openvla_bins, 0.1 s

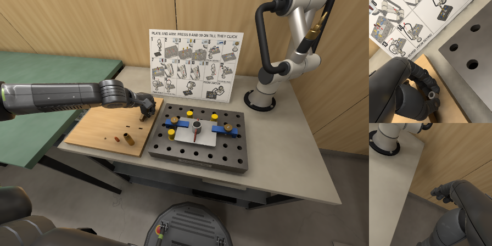R 477 59 249, 4 60 80, 37 -75 54, 96, tips 15 -12 123, 21 106 124, 4 106 125, -13 107 122, -28 104 102. L -158 -45 608, 4 60 80, -34 76 -55, 7, tips 15 -34 124, 24 -55 126, 6 -58 125, -10 -40 66, -21 -39 59. Base. Head 12 44. Camera 493, -3 -60 -80

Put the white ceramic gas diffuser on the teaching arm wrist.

128 128 128 128 128 128 255 128 128 128 128 128 128 128 128 128 128 128 128 128 128 128 128 127 127 128 128 128 0 128 128 128 128 128 128 128 128 128 128 128 128 128 128 128 128 128 128 128 128
